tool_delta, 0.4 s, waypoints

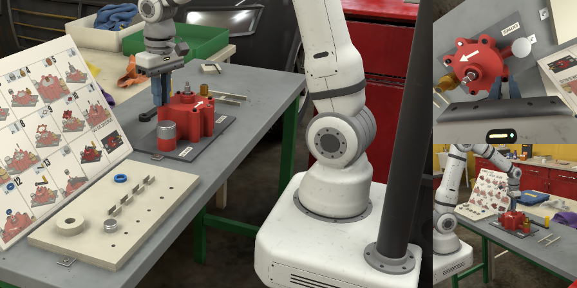R -125 474 1210, 1 100 0, -70 1 -72, 16. Camera 558, 1 44 90, 100 -1 0

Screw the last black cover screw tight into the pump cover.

R500500500499500514484
